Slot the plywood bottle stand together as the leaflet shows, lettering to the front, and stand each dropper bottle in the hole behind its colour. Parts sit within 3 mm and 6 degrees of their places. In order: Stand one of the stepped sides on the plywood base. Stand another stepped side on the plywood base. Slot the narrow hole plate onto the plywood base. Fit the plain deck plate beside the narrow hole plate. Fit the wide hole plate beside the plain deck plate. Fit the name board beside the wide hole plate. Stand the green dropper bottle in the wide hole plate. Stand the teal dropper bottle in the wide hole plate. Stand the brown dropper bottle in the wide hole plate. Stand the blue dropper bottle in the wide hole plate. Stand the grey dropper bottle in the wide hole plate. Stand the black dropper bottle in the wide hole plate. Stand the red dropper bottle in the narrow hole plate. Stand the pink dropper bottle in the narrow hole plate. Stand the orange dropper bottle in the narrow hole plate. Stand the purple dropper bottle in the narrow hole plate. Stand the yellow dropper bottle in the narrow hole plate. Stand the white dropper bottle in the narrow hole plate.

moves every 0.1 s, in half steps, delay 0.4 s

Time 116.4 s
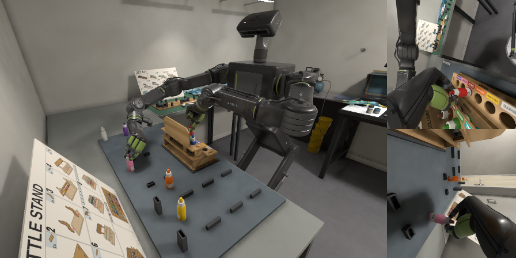C525 R434598407454570445576499435007t515531625i515562626m507544574r490540566l479539560e472554511 L497588446458591495510499400006t515469624i516440625m507455563r489458556l478458551e572547374

Rm500500497r500500497 L502506502
Rm500500497r500500497l500500498 L502520500
R502498502m500500497r500500497l500500498 L502530500
L502534500
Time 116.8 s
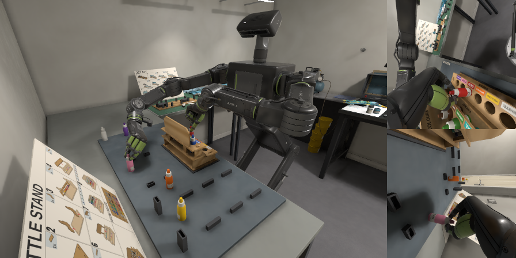C525 R434598407454570445576499435005t515532624i516561626m507544571r490540563l479539557e472554511 L497588446458591496510499400006t515469624i516440625m507455563r489458556l478458551e572547374

Rm500500497r500501497l500501498 L502528500
L502520502
Rm500500497l500501498 L502510502t501495499i501505499
L502500502t499500500i500501500
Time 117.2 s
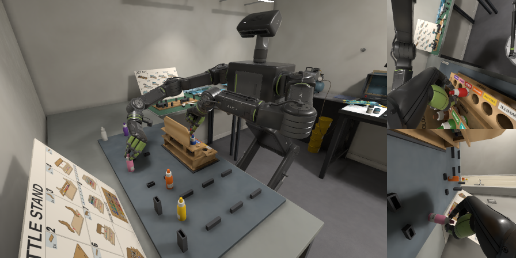C525 R434598407454570445576499435005t515532624i516560625m507544568r490540560l479540555e472554511 L497591446458591496509499400006t515469624i516440625m507455563r489458556l478458551e573550374

Rm500501498r500501499l500501499 Lt500502500i500498500
Lt500504500i499497500
R502498502 L502486500i500497500
Rr499502500 L502466500i500497500m500500501r500500501
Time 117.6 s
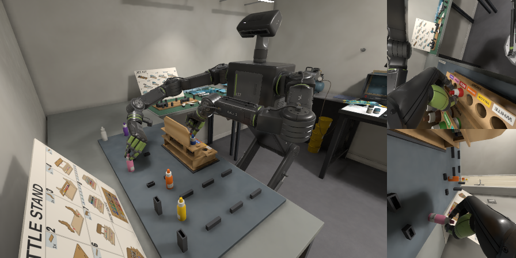C525 R434598407454570445576499435005t515532624i516560625m507544565r490541557l478541552e472554511 L497597446458591496510500400007t515469624i516440625m507455563r489458556l478458551e573552374

R502486502 L500440498t501500500m500500502r501502503l500500503
R503464504 L498418492i500498500m499501507r500502506l501502505e497458496
R510434508500496500500 L493408477500502502500m499501504r500501504l500501503e505454493
R522412518500490500500 L487410456499500506500m500501507r500500503l501502504
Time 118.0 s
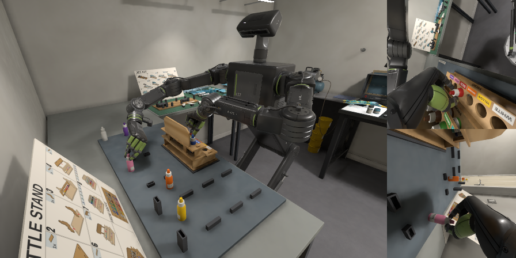C525 R434598407455570445576499435006t515532624i516560625m507545563r490542556l478542551e472554511 L497596446458591496509500400012t515472624i515437626m507455563r489458556l478458551e573552374

R536406529500486500500e488454541 L481422434499500506500m500500505r500500502
R549410541500482500500e488454551 L476436419499500506500m500500505r500500502l501501503
R559422551500480500500e489462557 L474456409499500506500r500500502
R564428557500478500500e493470558 L475474403499500506500r500500502l500500502
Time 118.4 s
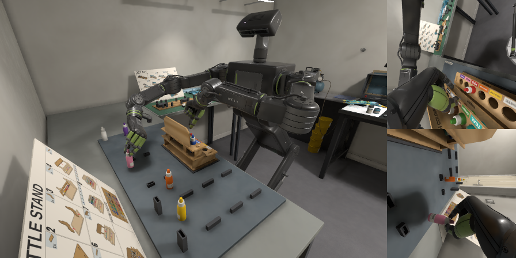C525 R434591407455570445577499436006t515532624i516560625m507545563r490543556l478542551e471550513 L496580443458590496509500400013t515473624i515434626m506456568r490460561l478460555e573544373

R565432558500478500500e497472558 L474494399499500506500m500500501r500500502l500500501
R562430557500480498500 L474512399499500506500r500500502
R563430559502480498500 L476526401497500507500
R563430559500478500500 L477534403497500507500
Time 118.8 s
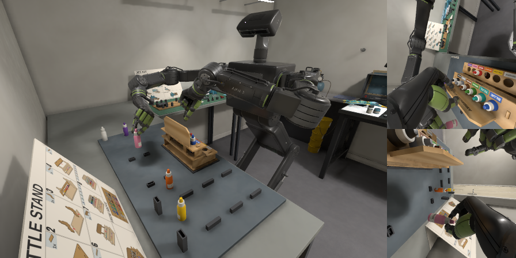C525 R443574414461570440583499445006t515532624i516560625m507545563r490543556l478542551e468540524 L491567429454588495509500400013t515472624i515434626m506457573r490460563l479461558e577540371

R567442562500478500500e505484546 L476546409497500507500
R574460565500478498500e508486551 L477556415499500506500
R578484566500478498500 L480564429499498506500e489526508
R580514566500478500500 L485572446497498507500
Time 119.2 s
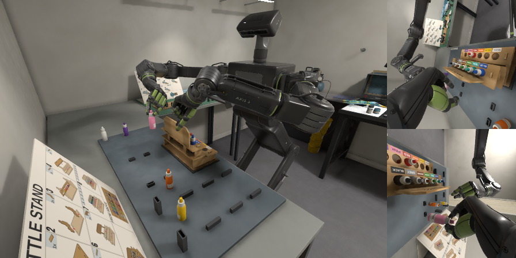C525 R459557428471570435591499460006t515532624i516560625m507545563r490543556l478542551e468534537 L484569404449586495509500400013t515472624i515434626m506457574r490460566l479461559e579543370

R574542557500478500500 L491564465
R560570545502478498500 L497550484
R545586534500480498500 L499528496
R531598522500480500500e503538514 L500512500
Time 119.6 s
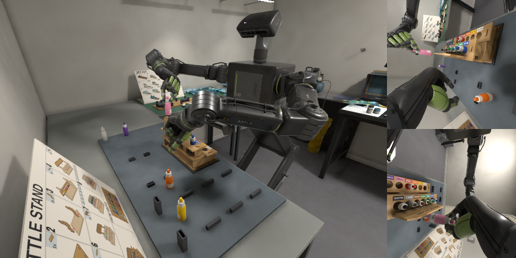C525 R472549440481570431596500473006t515532624i516560625m507545563r490543556l478542551e470532549 L480579387446584496509500400013t515472624i515434626m506457574r490460566l479461559e577549371

R519594515500482500500 Le498498500
R512580508500488500500
R507560503500494500500
R504540501
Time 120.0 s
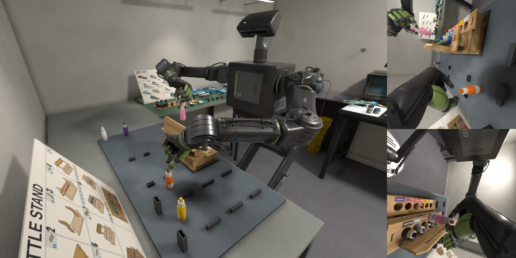C525 R487560451492570429599500488006t515532624i516560625m507545563r490543556l478542551e472539558 L478592381444583494509499400013t515472624i515434626m506457574r490460566l479461559e576555373

R502518502
hold
hold
hold
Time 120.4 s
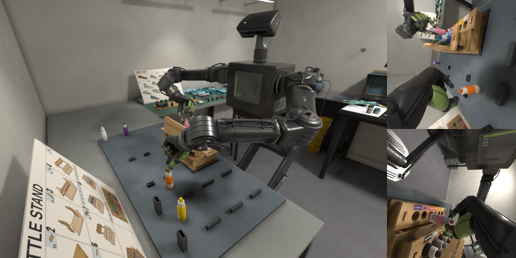C525 R491580453499570428600500499006t515532624i516560625m507545563r490543556l478542551e472546558 L477592381444583494509499400013t515472624i515434626m506457574r490460566l479461559e576554373

R502500500502500500500 L502510500
R502502498502500498500 L502522500
R502504498 L502528500
R502504500 L502526502t500496500i500506500
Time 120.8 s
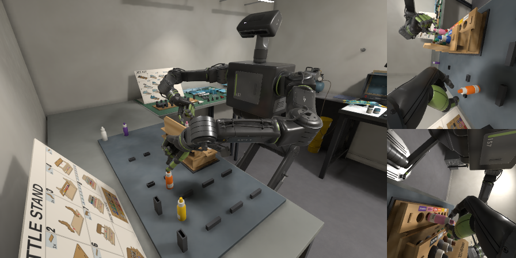C525 R491584453499570428600500499006t515532624i516560625m507545563r490543556l478542551e472547558 L477593381444583494509499400013t515472624i515434626m506457574r490460566l479461559e576554373

R502506502 L502520502
R502508502 L502510502i500506500
R502506502t502512496i502489496 Lt499497500i500504500
Lt500498499i501505498
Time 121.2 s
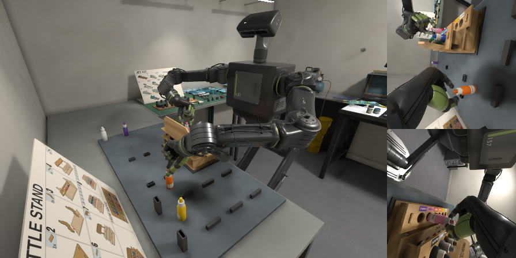C525 R491585453500570429600499499006t515532624i516560625m507545563r490543556l478542551e472547558 L477598380444583494509499400012t515472624i515434626m506457574r490460566l479461559e576556373

L502500500t501493498i502509497m500500498r500500498l500500498
Lt502489497i502512496m500500497r500500497l501500497
Li501510497m500500497
Li501510497m500500497r500500497l501499497
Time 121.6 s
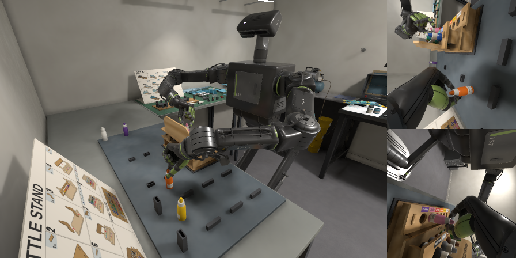C525 R491587453500570429600499499006t515532624i516561625m507545563r490543556l478542551e472548558 L477600381444583494509499400007t515470624i515439626m506457574r490460566l479461559e576558373

R502500500 L504496501m500500497r500500497
R502512500502500500500 L509478502m500500497l500500498
R502526500 L515456505500502502500m500500497r500500497l500500498
R502532500 L535434513500506502500
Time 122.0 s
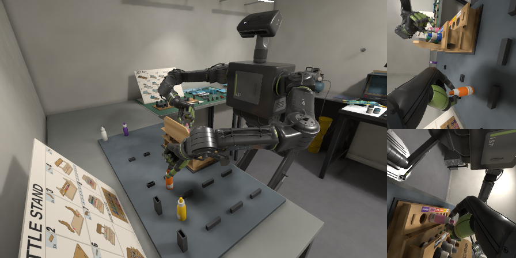C525 R491587453500570429600499499005t516533624i516561625m507545563r490543556l478542551e472548558 L477600381444583494509499400006t515469624i516440625m506456571r490460563l479461557e576558373

R502532502 L558424523500508500500t501489497m500500497r500499497l500499498e546468475
R502524502 L571424531500510500500e560468474
R502514500t501509498i501491498 L579432537502512500500m500500497r500499498l500499498e559476478
Rt500503499i500497499 L580440545502514500500e558480482
